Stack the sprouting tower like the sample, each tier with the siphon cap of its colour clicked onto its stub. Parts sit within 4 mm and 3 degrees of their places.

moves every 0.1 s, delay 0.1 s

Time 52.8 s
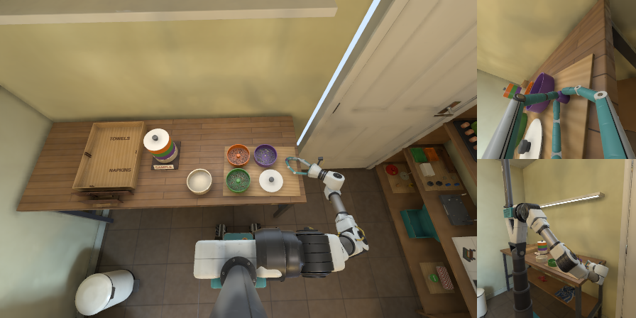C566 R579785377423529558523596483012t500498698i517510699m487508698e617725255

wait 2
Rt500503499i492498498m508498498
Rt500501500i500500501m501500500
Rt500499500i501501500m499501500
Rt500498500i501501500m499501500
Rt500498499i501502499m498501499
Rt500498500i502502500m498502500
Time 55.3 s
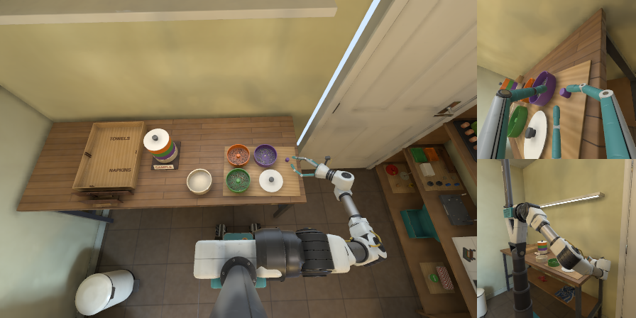C566 R586777371427539555536592483048t500470700i526515699m474515699e627714248

R494494503500493479500
R494493503499492479500
R493493504499491479500
R493494504498491480500
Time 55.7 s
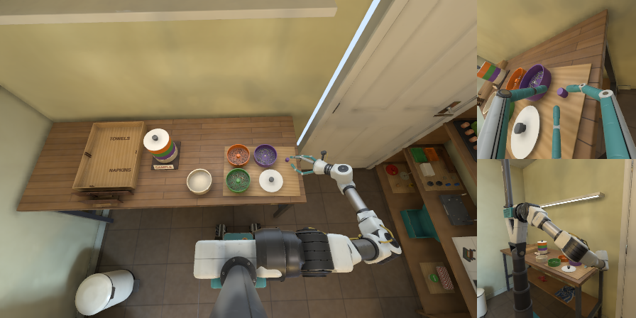C566 R585777372435557550559579487048t500470700i526515699m474515699e634704252

R493494503498490480500
R493494503497490480500
R494494503497489480500
R494494504496489481500
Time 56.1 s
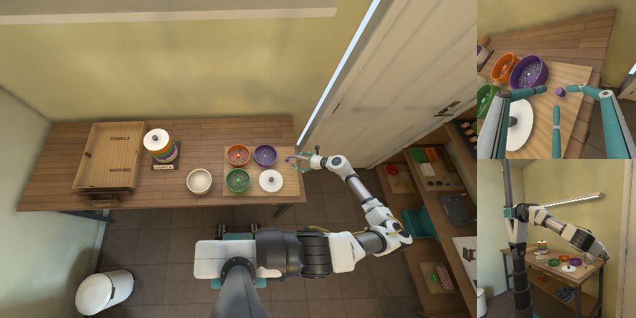C566 R583776373445573541578562493048t500470700i526515699m474515699e638694259

R493495504496489482500
R493495504495488482500
R492495503495488482500
R493495504494488482500
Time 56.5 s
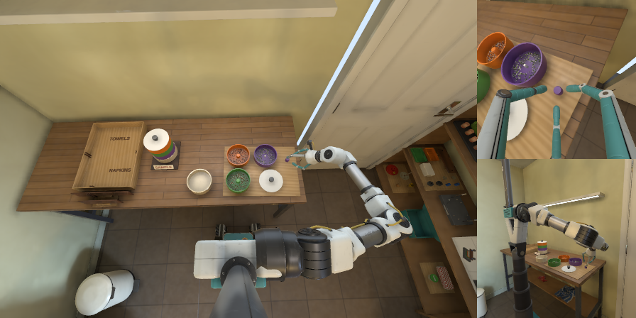C566 R582776374458585532590543503048t500470700i526515699m474515699e637691268

R493495504494487482500
R493496504494487483500
R493496504493487483500
R493496504492487484500
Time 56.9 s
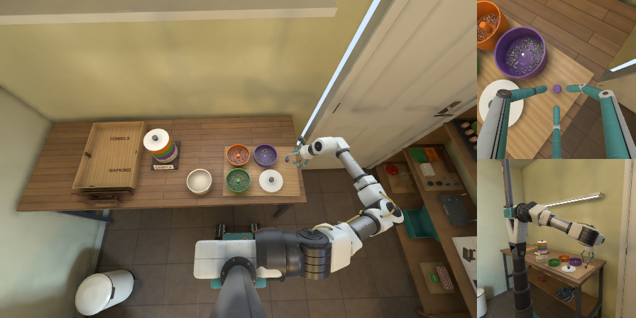C566 R581775375473594520596524515048t500470700i526515699m474515699e634692278

R492495505492486484500
R492496504492486485500
R493497503492487486500
R494497503493490489500
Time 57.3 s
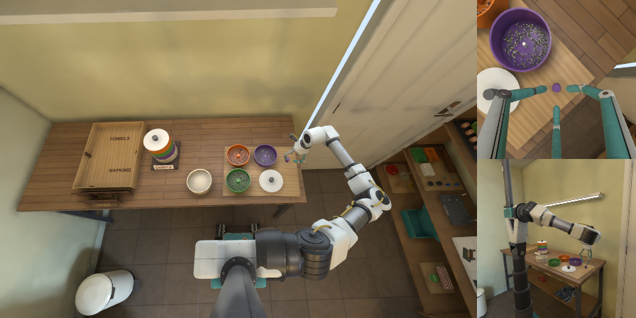C566 R580775375487599510596510527048t500470700i526515699m474515699e627693290

R495497502495493492500
R497497501497496495500
R498498499498498498500
hold
